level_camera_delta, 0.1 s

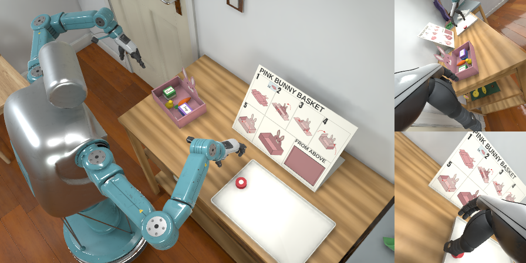R 18 1165 666, 1 100 1, 83 -2 56, 70, tips 15 5 124, 21 89 125, 4 89 125. L -385 1136 1160, -1 100 0, -87 -1 49, 72, tips 15 12 123, 16 -106 123, 7 -44 75. Base. Camera 1268, -7 83 56, 100 8 0

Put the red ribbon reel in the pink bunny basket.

R541510442499500500501t500500500i500501501m500499500 L500500500500500500499t500500500i500500500m500500500 B500500500
